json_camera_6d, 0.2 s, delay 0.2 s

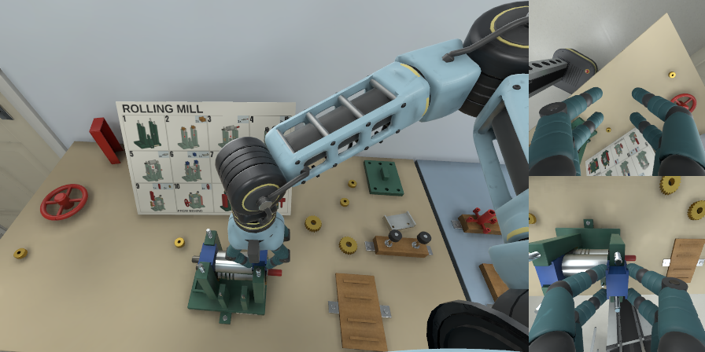R -8 138 468, 3 63 78, 100 2 -6, 19, tips 18 -17 129, 19 18 130, -19 18 131, -19 -18 130. L -461 154 328, 0 63 78, -72 -54 43, 35, tips 18 26 131, 19 -25 131, -19 -26 131, -19 26 131. Base. Camera 1483, 0 -62 -78
{"right": {"position": [-0.008, 0.138, 0.468], "rotation": [0.050, -0.779, 0.624, 0.998, 0.018, -0.058], "gripper": 0.019, "thumb": [0.018, -0.017, 0.129], "index": [0.019, 0.018, 0.130], "middle": [-0.019, 0.018, 0.131], "ring": [-0.019, -0.018, 0.130]}, "left": {"position": [-0.461, 0.154, 0.328], "rotation": [-0.696, 0.559, -0.451, -0.718, -0.543, 0.435], "gripper": 0.035, "thumb": [0.018, 0.026, 0.131], "index": [0.019, -0.025, 0.131], "middle": [-0.019, -0.026, 0.131], "ring": [-0.019, 0.026, 0.131]}, "base": [0.000, 0.000, 0.000]}

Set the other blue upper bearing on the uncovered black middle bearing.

{"right": {"position": [-0.009, 0.155, 0.490], "rotation": [0.049, -0.779, 0.625, 0.998, 0.017, -0.057], "gripper": 0.005, "thumb": [0.019, -0.009, 0.126], "index": [0.019, 0.003, 0.124], "middle": [-0.019, 0.003, 0.125], "ring": [-0.019, -0.003, 0.124]}, "left": {"position": [-0.461, 0.154, 0.328], "rotation": [-0.696, 0.559, -0.451, -0.718, -0.544, 0.434], "gripper": 0.036, "thumb": [0.019, 0.026, 0.131], "index": [0.019, -0.026, 0.131], "middle": [-0.019, -0.027, 0.131], "ring": [-0.019, 0.027, 0.131]}, "base": [0.000, 0.000, 0.000]}
